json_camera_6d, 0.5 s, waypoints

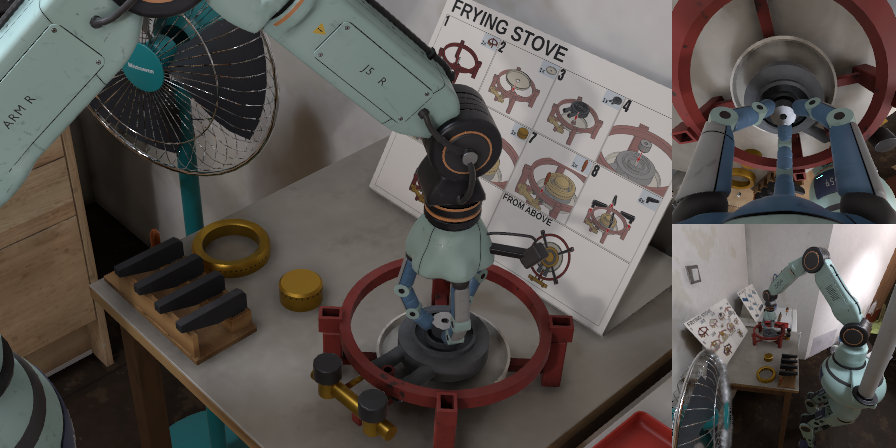R 122 109 1204, 1 79 61, -73 42 -54, 22, tips 0 -20 146, 16 10 146, -15 10 146. Base. Camera 909, -1 -79 -61
{"arm": {"position": [0.122, 0.109, 1.204], "rotation": [0.688, 0.438, -0.579, -0.726, 0.423, -0.542], "gripper": 0.022, "thumb": [0.000, -0.020, 0.146], "index": [0.016, 0.010, 0.146], "middle": [-0.015, 0.010, 0.146]}, "base": [0.000, 0.000, 0.000]}

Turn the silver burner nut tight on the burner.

{"arm": {"position": [0.122, 0.107, 1.204], "rotation": [0.351, 0.568, -0.744, -0.936, 0.219, -0.274], "gripper": 0.008, "thumb": [0.000, -0.011, 0.142], "index": [0.005, 0.003, 0.140], "middle": [-0.005, 0.001, 0.140]}, "base": [0.000, 0.000, 0.000]}
